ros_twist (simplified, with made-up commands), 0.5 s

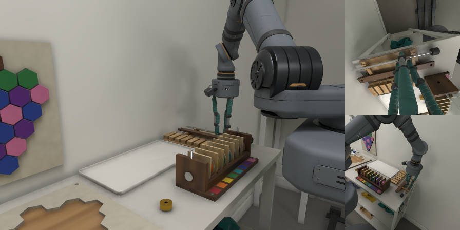R 461 -208 33, 0 0 -100, -86 -50 0, 27. Base. Camera 53 609 308, 61 -76 -23, -78 -63 0

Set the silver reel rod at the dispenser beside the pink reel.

twist: {linear: {x: 0.000, y: 0.000, z: -0.015}, angular: {x: 0.00, y: 0.00, z: 0.00}}
gripper: {position: 0.027}
cmd_vel: {linear: {x: 0.000, y: 0.000}, angular: {z: 0.000}}
